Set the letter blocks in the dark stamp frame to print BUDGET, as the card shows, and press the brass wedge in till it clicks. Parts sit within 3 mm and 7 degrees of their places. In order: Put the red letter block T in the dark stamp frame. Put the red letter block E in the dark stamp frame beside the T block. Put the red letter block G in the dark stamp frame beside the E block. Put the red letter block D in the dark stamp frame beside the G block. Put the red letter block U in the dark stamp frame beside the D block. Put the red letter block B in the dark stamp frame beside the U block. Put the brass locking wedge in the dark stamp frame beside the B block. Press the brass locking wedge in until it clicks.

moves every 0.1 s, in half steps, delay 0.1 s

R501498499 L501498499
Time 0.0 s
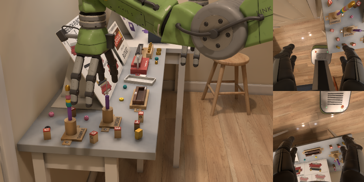C524 R543581503500600500468500405126t518426647i518574647m482574647r482426647e607539465 L475581437500600500532500595126t518574647i518426647m482426647r482574647e538534396

hold
Re496512501 Le499498501
hold
hold
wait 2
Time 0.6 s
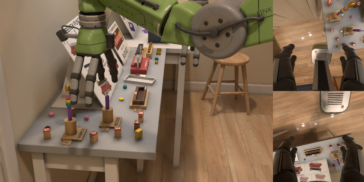C524 R543581503500600500468500405126t518426647i518574647m482574647r482426647e607541466 L475581437500600500532500595126t518574647i518426647m482426647r482574647e538534396

B502497502
B507489506
B513479512
B519470517
B525462522
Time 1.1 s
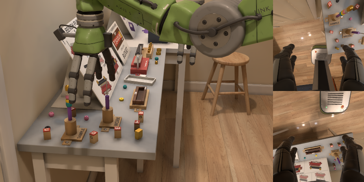C524 R538580509500600501471501404126t518426647i518574647m482574647r482426647e602541475 L472580441500600501529499596126t518574647i518426647m482426647r482574647e536534403

B530455526
B533450528
B535447530
B536446532
B536446532
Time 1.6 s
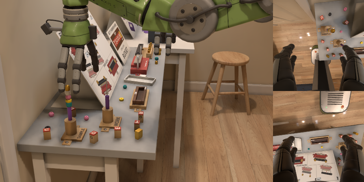C524 R518581533500600500482500402126t518426647i518574647m482574647r482426647e586541505 L460581458500600500518500598126t518574647i518426647m482426647r482574647e528534426

B534448530
B531452527
B527458524
B522465520
B517474515
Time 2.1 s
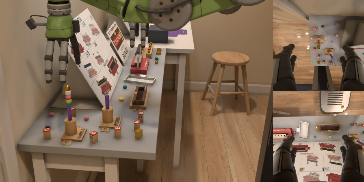C524 R498581552500600500492500400126t518426647i518574647m482574647r482426647e569541530 L448581472500600500508500600126t518574647i518426647m482426647r482574647e520534446

B511483510
hold
hold
hold
hold
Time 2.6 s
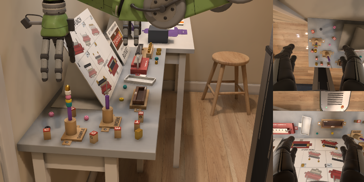C524 R495580554500600500493500400126t518426647i518574647m482574647r482426647e566541534 L446581473500600500507500600126t518574647i518426647m482426647r482574647e518534449

hold
hold
hold
hold
hold
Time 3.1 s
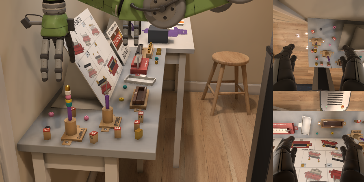C524 R495581555500600500493500400126t518426647i518574647m482574647r482426647e566541534 L445581474500600500507500600126t518574647i518426647m482426647r482574647e518534450

hold
L503496497
R501498499e496502501 Le496504501
Re493508502 Le494510500
Re493510502 Le496512501
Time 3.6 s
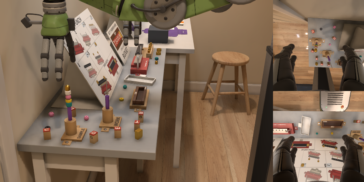C524 R495581554500600500493500400126t518426647i518574647m482574647r482426647e566542534 L446581473500600500507500600126t518574647i518426647m482426647r482574647e517535450

R500500500e496506501 L501500499e496508501
Le499502501
R504498499
hold
hold
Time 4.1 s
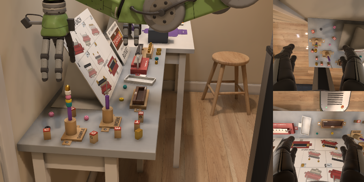C524 R495581554500600500493500400126t518426647i518574647m482574647r482426647e565542534 L446581473500600500507500600126t518574647i518426647m482426647r482574647e517536450

hold
R502506483t500504500i500496500m500496500r500504500 L504500482
R505514466500500497500t500510500i500490500m500490500r500510500 L508500457
R508522452500500494500t500512500i500489500m500489500r500511500 L511500433
R509526439500502494500t500510500i500489500m500489500r500511500e511496497 L512500415e508506483
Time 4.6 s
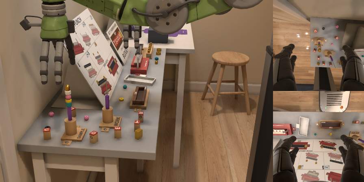C524 R496584548502600500493500400113t518435647i518564647m482564647r482436647e567543534 L447581465500600500507500600126t518574647i518426647m482426647r482574647e520537446

R508532428500502494500t500507500i500489500m500489500r500511500 L516500396
R508536419498500493500t500505500i500489500m500489500r500511500 L519502385
R510540412498500493500t500505500i500489500m500489500r500511500 L519504382
R511542408498500493500t500506500i500489500m500489500r500511500 L516502385
R509544406497502492500t500507500i500489500m500489500r500511500 L514502399
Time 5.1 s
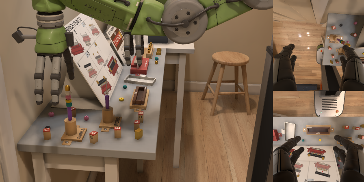C524 R498594526509600501492501400087t518446647i518548647m482548647r482452647e568543534 L451582435500600501507499600126t518574647i518426647m482426647r482574647e526539435

R509544406497502492500t500508500i500489500m500489500r500511500 L513502418
R511544405496502493500t500509500i500489500m500489500r500511500 L510500440
R511544405496500493500t500509500i500488500m500488500r500512500 L508500460
R509544406497500492500t500509500i500489500m500489500r500511500 L504500479
R510542409497502492500t500509500i500494500m500494500r500506500 L503498494
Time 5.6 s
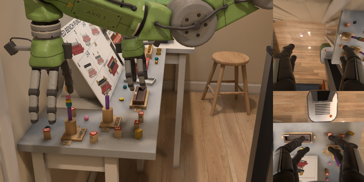C524 R501607500518598500492501400057t518459647i518532647m482532647r482468647e561545530 L453582420500600501507499600126t518574647i518426647m482426647r482574647e527538430

R508538416497502494500t500512500i500496500m500496500r500504500
R508536425497502494500t500504499i500493498m500493498r500507498
R507532435496502496500t500514496i500478493m500478493r500522493
R506526448496500496500t500504500i500501500m500501500r500499500
R505522463497500497500t500509499i500494499m500494499r500506499e483512483
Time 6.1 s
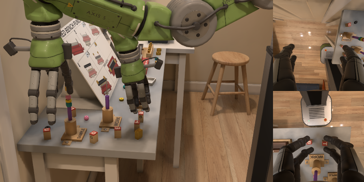C524 R503617480523597499491501400026t518475645i518516644m482516644r482484644e553546523 L453582420500600500507500600126t518574647i518426647m482426647r482574647e527538430

R502520477t500497502i500512503m500512503r500488503
R503512491
R501502499e500502500 Le504470501
Re499500501 Le504474501
Ri500501500m500501500r500499500
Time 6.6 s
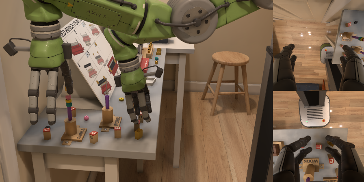C524 R503619477524597498490500400040t518472647i518528646m482528646r482472646e551547522 L453582420500600500507500600126t518574647i518426647m482426647r482574647e528535430

hold
hold
hold
R503498503
L504496501
hold
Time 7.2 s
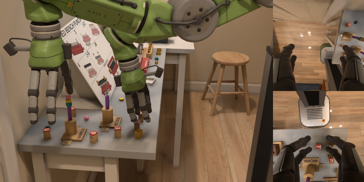C524 R503619477524597498490500400040t518472647i518528646m482528646r482472646e552548522 L453582420500600500507500600126t518574647i518426647m482426647r482574647e528536430

R501498501
L501498501
hold
R501504501499502499500t500501500i500499500m500499500r500501500
R503514500499506499500t500509497i500488497m500488497r500512497
R503518500500506500500t500503500i500498500m500498500r500502500
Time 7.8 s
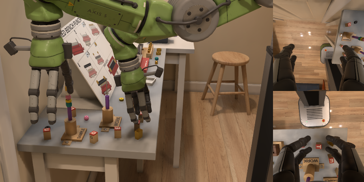C524 R503620477524597497489500401039t518472647i518527646m482527646r482473646e551548522 L453582420500600500507500600126t518574647i518426647m482426647r482574647e528536430

R501518501t500505499i500493499m500493499r500507499
R500514500t500514496i500481494m500481494r500519494
R501510501t500499501i500501501m500501501r500499501
hold
Rm500510503r500490503
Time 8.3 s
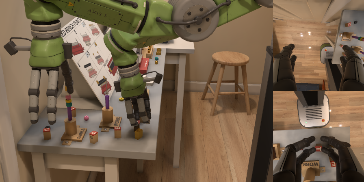C524 R503624477524597497487500401017t518482645i518515644m482518645r482482645e551549522 L453582420500600500507500600126t518574647i518426647m482426647r482574647e528536430

R503500500i500506501m500505501r500495501
Rm500502500r500498500
hold
Rt500506500i500495500m500494500r500506500
Ri500491500m500490500r500510500
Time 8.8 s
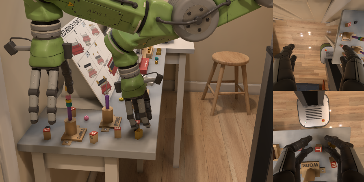C524 R504624477524597497487500401030t518477647i518523646m482524647r482476647e551549522 L453582420500600500507500600126t518574647i518426647m482426647r482574647e528536430

Rt500506500i500495500m500495500r500505500
Rt500506500i500495500m500494500r500506500
Rt500504498i500496498m500495498r500505498
Rt500511495i500484493m500483493r500517493
Rt500516492i500475488m500474487r500526487
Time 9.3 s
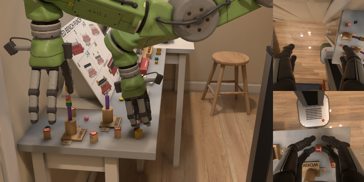C524 R503624477524597497487500401009t518488645i518512644m482516646r482484646e551549522 L453582420500600500507500600126t518574647i518426647m482426647r482574647e528536430

Rt500515493i500478489m500473486r500527486
Rt500509495i500487493m500474487r500526487
Rt500503499i500496499m500482493r500518493
R501488501t500495502i500506503m500492498r500508498
R501468504500502500500t500492502i500511504m500497499r500503499
R502458510499510501500t500493502i500509503
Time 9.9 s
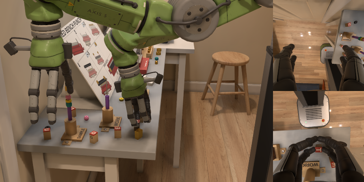C524 R503623477524597497487500401000t518490644i518506643m482516646r482484646e552548522 L453582420500600500507500600126t518574647i518426647m482426647r482574647e528536430

R502460518497520500500t500501499i500499499m500489496r500511496
R505470532497534500500t500511496i500485493m500478491r500522491
R504480545496548501500t500520490i500473485m500467482r500533482
R504488557493558502500t500519490i500474485m500464479r500536479
R504494562494566503500t500512494i500484491m500469483r500531483
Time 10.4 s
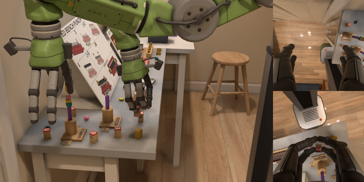C524 R503614485520597486457496410000t518493642i518503641m482515646r482485646e561547530 L453582420500600500507500600126t518574647i518426647m482426647r482574647e528536430

R503498564496570504500t500505498i500493497m500478490r500522490
R501498565494570506500t500498500i500503501m500487495r500513495
R501498568496570507500t500491502i500512504m500497499r500503499
R500496566497570506500i500512504r500503499
R500496564499566507500t500497501i500505502m500492497r500508497
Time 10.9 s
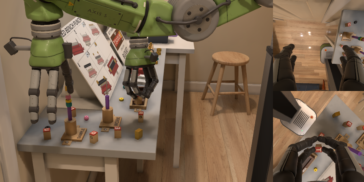C524 R503613503502596473411490456006t518488644i518509643m482516646r482484646e578545536 L453582420500600500507500600126t518574647i518426647m482426647r482574647e528535430

R501498559500562508500t500510496i500487494m500479491r500521491
R501502551502554507500t500522489i500470482m500465480r500535480
R499504541501542504500t500526484i500464475m500457470r500543470
R501508525501530504500t500517490i500476484m500461475r500539475
R500516511500518503500t500510495i500485492m500469483r500531483
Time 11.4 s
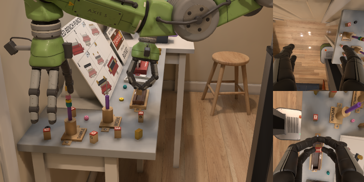C524 R502613516484596476401485504000t518493641i518503640m482515645r482485645e589544534 L453582420500600500507500600126t518574647i518426647m482426647r482574647e528535430

R500516503501508501500t500504498i500494497m500477489r500523489
Rt500497501i500503502m500487495r500513495
Rt500490503i500513505m500497499r500503499
Ri500513505
Rt500498501i500504502m500491497r500509497
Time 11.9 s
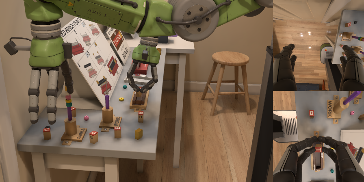C524 R501616517482596478402484510007t518487644i518510643m482516646r482484646e589544535 L453582420500600500507500600126t518574647i518426647m482426647r482574647e528536430

Rt500514494i500482491m500474488r500526488
Rt500526486i500465477m500460475r500540475
Rt500526484i500465474m500456469r500544469
R503504497499500501500t500516490i500477484m500461474r500539474
R503508494t500510495i500486492m500468483r500532483
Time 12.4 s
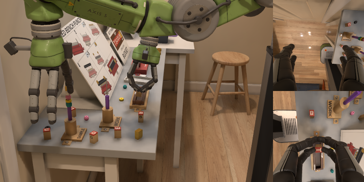C524 R502616517482596478402484510000t518494641i518503639m482515645r482485645e589544535 L453582420500600500507500600126t518574647i518426647m482426647r482574647e528536430

R501506496500498500500t500503498i500494497m500477489r500523489
R501504499t500496501i500503502m500486494r500514494
R504504499t500490504i500512506m500496499r500504499
R507504498499500499500t500490503i500514505m500497499r500503499
R501506499497500492500t500499501i500502501m500488496r500512496
